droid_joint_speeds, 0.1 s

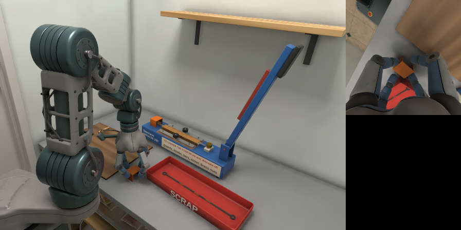R joints 51 -69 -1 138 8 45 18, 406 -86 35, -1 -10 -99, 100 -10 0, 39, tips 0 -28 159, 38 0 157, 0 29 159, -38 0 157. Torso joints 586. Base. Camera -69 -572 587, 74 51 -44, 60 -80 6

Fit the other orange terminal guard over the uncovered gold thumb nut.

[0.00, 0.00, 0.00, 0.00, 0.00, 0.00, 0.00, 0.86, 0.000, 0.044, -0.023, 0.000, 0.000, 0.000, 0.000, -0.047, -0.040, 0.000, 0.000, 0.000, 0.000, 0.000, 0.000, 0.00]
